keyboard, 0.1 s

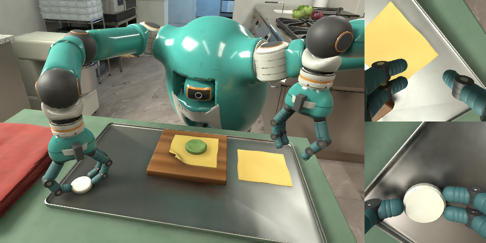R -215 418 424, 1 100 0, 79 0 61, 39, tips 0 -30 129, 12 25 130, -12 26 130. L 255 324 459, -1 100 0, 59 1 -81, 40, tips 0 29 145, 12 -28 146, -12 -28 147. Camera 427, 1 50 87, 100 -2 0

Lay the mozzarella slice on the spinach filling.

R> d7 r13 w4 x3
